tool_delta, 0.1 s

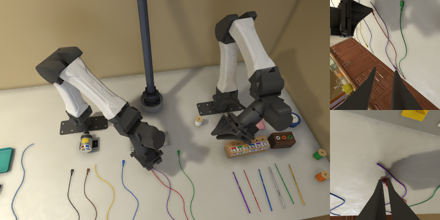R -61 816 311, 28 88 -38, 79 1 61, 8. L 178 679 363, -67 60 -43, 71 69 -14, 26. Camera 840, 0 83 56, 100 -1 0

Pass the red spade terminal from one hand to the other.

R491510476498488501492 L500480514506512504500
